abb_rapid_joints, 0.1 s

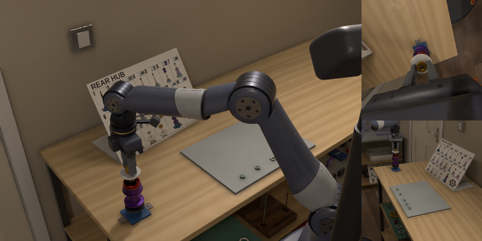R joints -35 41 52 0 87 131, 509 317 183, -1 0 -100, -99 10 1, 28. Torso joints 426. Base. Camera -348 741 938, 69 -49 -54, -60 -80 -4
MoveAbsJ [-35.1,41.1,52.0,0.3,87.4,131.0], vmax, fine, tool0;
g_MoveTo 27.6;
Set_torso [425.6];
Set_base [0.0,0.0,0.0];

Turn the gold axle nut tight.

MoveAbsJ [-35.0,41.2,52.0,0.3,87.3,144.4], vmax, fine, tool0;
g_MoveTo 0.3;
